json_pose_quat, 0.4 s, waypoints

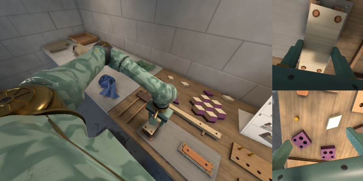R 368 -415 145, 0 0 -100, 93 36 0, 110. L 367 138 80, 0 -1 -100, -1 100 -1, 57. Base. Camera 119 54 554, 52 46 -72, 67 -75 0
{"right": {"position": [0.368, -0.415, 0.145], "rotation": [0.002, -0.568, -0.823, 0.000], "gripper": 0.110}, "left": {"position": [0.367, 0.138, 0.080], "rotation": [0.001, 0.007, -1.000, 0.003], "gripper": 0.057}, "base": [0.000, 0.000, 0.000]}

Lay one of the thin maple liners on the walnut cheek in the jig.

{"right": {"position": [0.368, -0.416, 0.145]}, "left": {"position": [0.366, 0.138, 0.069], "gripper": 0.047}}
